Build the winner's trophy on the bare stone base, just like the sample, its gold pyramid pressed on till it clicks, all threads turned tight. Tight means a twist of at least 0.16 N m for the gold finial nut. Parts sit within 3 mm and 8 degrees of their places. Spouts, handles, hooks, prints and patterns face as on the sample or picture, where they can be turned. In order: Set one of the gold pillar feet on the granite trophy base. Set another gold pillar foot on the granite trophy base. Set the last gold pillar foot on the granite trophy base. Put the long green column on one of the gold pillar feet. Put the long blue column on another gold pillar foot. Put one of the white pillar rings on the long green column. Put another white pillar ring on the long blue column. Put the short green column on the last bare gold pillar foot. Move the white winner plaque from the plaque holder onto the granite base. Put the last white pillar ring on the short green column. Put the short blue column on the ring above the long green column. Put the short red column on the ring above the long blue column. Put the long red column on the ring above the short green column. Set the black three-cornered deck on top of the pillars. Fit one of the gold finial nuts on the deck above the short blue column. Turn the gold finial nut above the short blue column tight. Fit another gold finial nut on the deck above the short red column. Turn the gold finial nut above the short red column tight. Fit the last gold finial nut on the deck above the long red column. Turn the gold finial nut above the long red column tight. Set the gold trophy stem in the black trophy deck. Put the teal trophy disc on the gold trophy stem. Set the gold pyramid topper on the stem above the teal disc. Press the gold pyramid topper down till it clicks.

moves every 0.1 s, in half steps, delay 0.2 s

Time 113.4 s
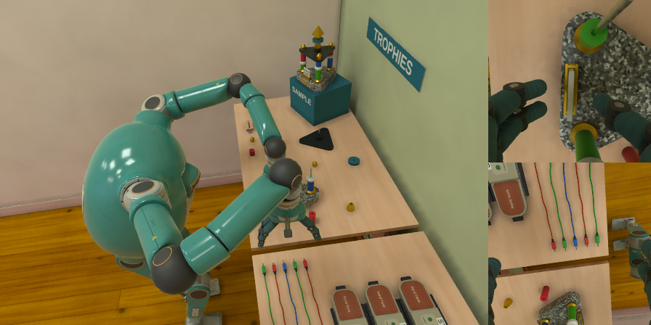C542 R508690385500600500400500500126t500425646i512574647m488574647e449648341 L505735482499598520600500507048t500533645i512468647m488468647e476653536

L509424555495510502500
L513444576495512502500
L515478588493512501500
L515506597493512501500
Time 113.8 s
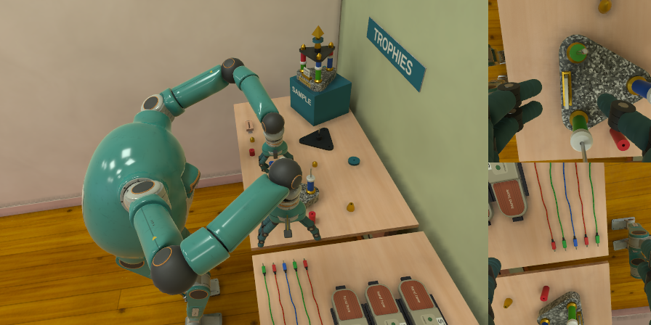C542 R508690385500600500400500500126t500425646i512574647m488574647e449648341 L506717491500599516600500498051t500535645i512466647m488466647e471644549

L517528598495512502500
L517538594496512500500
L514546590496512500500
L514550587495510502500e472524551
